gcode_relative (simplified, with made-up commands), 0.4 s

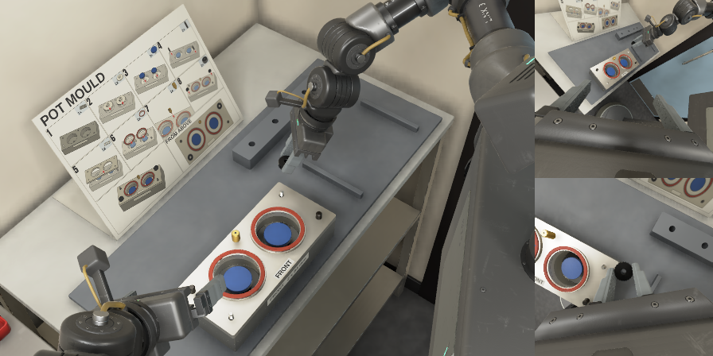R 427 -445 952, 36 11 -93, 31 -95 1, 30. L 459 36 1233, -4 -75 -66, -92 -24 32, 110. Base. Camera 223 426 2001, 17 -61 -78, -97 -26 -1

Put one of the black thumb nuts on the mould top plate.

T1 G91 G1 X-1.1 Y41.5 Z-9.6 A0.0 B0.1 C9.9 S0.4
